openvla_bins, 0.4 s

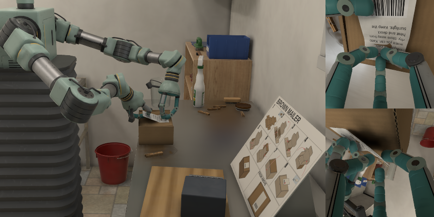R -78 12 1598, 39 42 82, -82 -25 52, 20, tips 0 -18 147, 18 1 147, -15 9 147. L 9 31 1613, -18 98 -3, -56 -8 82, 5, tips 0 10 146, 10 -6 146, -9 -3 146. Base. Camera 1487, 2 -95 -30

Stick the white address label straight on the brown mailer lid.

98 105 77 128 128 128 42 128 128 128 128 131 127 128 128 128 127 128 127 128 128 128 46 128 130 128 128 128 128 126 126 128 128 128 128
